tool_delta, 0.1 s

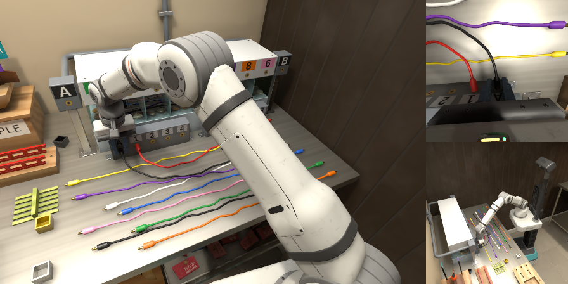R -265 559 578, -2 100 4, -90 0 -43, 21. Base. Camera 615, 5 65 75, 100 -7 0

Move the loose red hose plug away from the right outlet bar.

R502500499500500500507
